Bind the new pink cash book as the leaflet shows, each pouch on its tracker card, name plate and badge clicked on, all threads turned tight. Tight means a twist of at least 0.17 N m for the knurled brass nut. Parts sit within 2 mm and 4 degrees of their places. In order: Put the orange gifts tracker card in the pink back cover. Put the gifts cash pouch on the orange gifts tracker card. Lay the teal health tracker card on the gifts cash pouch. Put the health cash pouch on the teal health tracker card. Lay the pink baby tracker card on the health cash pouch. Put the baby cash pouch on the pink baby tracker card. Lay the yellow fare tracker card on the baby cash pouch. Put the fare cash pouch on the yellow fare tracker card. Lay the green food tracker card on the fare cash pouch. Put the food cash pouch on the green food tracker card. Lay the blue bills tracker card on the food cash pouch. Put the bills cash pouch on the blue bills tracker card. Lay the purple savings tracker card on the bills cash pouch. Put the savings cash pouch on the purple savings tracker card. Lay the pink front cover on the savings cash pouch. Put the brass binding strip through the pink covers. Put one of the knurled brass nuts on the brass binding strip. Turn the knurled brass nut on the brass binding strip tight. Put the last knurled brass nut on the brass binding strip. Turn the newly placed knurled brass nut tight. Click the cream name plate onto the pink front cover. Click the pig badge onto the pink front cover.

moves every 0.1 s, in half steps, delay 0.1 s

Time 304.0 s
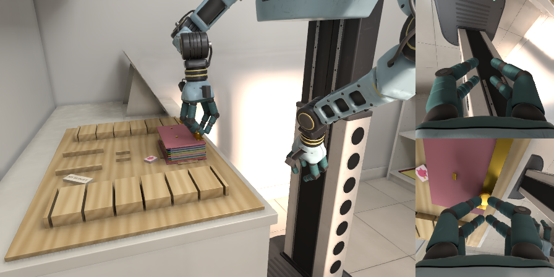C520 R492566441505600495583499556008t519488630i519512630m481509629r481492629e481504520 L567598438512588545438471573019t519518631i519482631m481482631r481518631e581504355

Rt500489501i500511501m500514502r500485502
Rt500489501i500512502r500487502
Rt500492500
Rt500497500i500504500
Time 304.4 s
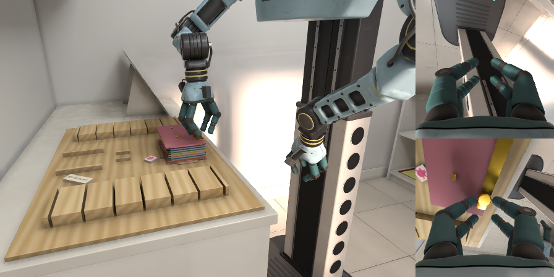C520 R492566441505600495582499557030t519477631i519523631m481522631r481478631e481504520 L567598438512588545438471573019t519518631i519482631m481482631r481518631e581504355

Ri500501500
R502500500t500501500m500501500
R502506500498498500500
R502512500
hold
